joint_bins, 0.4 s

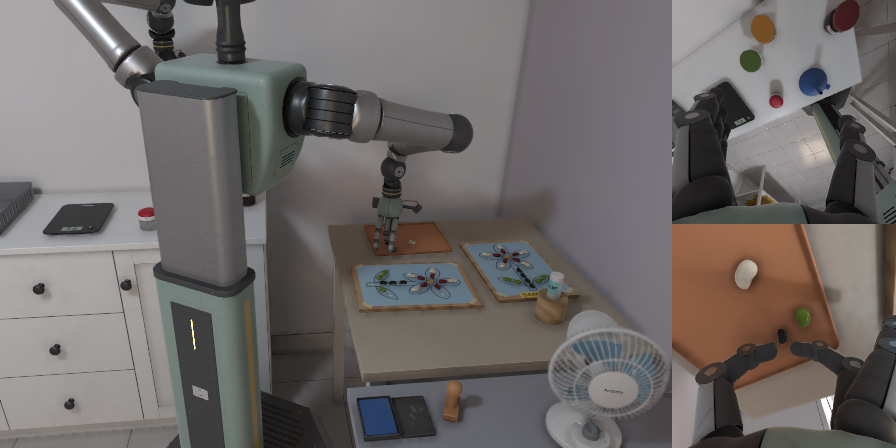R joints 72 42 -99 92 -71 -13 -51, 494 -243 29, -3 -1 -100, -99 -17 3, 13, tips 0 -16 129, 23 102 129, 0 14 131, -23 102 129. L joints 14 134 -5 126 -70 41 -144, 341 444 427, 0 0 -100, 0 -100 0, 126, tips 0 76 145, 23 -74 147, 0 -74 147, -23 -74 147. Torso joints 776. Base. Camera -990 -733 839, 82 37 -44, 42 -91 1

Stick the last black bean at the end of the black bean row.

122 124 126 120 135 126 121 27 128 128 128 128 128 128 128 128 128 128 128 128 128 128 128 128 128 128 128 255 128 128 128 128 128 128 128 128 128 128 128 128 128 128 128 128
